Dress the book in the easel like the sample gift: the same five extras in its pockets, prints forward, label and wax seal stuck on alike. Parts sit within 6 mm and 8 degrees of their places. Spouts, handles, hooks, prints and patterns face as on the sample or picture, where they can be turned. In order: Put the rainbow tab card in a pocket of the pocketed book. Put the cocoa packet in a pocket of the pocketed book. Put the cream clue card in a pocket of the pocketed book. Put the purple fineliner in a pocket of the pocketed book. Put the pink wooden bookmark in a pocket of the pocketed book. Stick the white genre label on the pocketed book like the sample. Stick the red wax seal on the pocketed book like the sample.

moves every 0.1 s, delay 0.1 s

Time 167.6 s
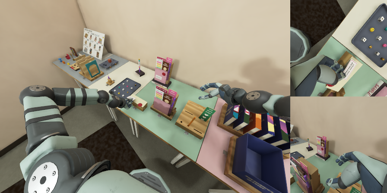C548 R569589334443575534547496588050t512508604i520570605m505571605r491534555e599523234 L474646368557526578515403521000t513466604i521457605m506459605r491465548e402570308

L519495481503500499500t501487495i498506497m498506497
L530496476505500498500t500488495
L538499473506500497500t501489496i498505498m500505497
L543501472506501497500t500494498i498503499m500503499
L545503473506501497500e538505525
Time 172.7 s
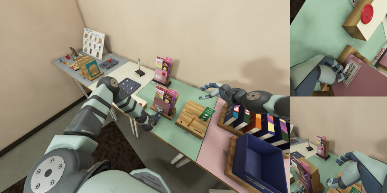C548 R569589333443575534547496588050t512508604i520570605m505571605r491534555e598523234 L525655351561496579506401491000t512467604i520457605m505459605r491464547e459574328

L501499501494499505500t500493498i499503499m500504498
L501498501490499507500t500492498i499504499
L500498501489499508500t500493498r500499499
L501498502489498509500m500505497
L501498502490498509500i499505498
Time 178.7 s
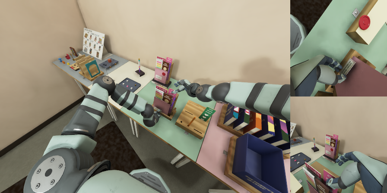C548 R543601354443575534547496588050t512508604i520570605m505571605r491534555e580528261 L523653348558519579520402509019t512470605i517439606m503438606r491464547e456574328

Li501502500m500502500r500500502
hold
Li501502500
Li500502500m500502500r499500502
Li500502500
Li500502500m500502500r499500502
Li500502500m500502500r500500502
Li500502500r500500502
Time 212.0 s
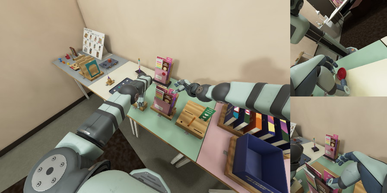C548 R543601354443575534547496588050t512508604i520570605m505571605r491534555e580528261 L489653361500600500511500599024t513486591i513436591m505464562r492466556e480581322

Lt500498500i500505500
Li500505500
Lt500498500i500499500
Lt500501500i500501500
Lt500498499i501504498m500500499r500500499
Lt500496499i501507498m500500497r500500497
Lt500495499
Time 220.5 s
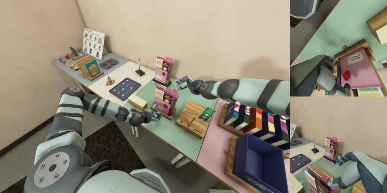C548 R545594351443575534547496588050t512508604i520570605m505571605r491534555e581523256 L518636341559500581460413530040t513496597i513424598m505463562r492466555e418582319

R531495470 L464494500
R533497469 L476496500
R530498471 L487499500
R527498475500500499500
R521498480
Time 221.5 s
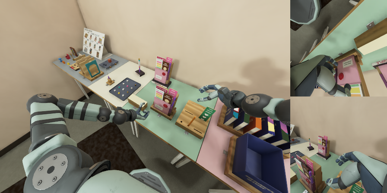C548 R567589330443575534547496588050t512508604i520570605m505571605r491534555e597521232 L501633342559500581460413530040t513497598i513424598m505463562r492466555e401579307

hold
hold
hold
hold
hold
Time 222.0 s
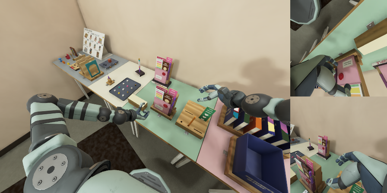C548 R567589330444575534547496588050t512508604i520570605m505571605r491534555e597521232 L501633342559500581460413530040t513497598i513424598m505463562r492466555e401579307

hold
hold
hold
hold
hold
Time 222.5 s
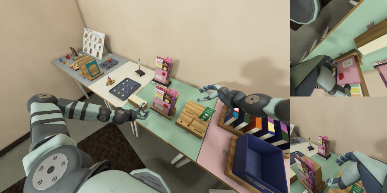C548 R567589330444575534547496588050t512508604i520570605m505571605r491534555e597521232 L501633342559500581460413530040t513497598i513424598m505463562r492466555e401579307

done
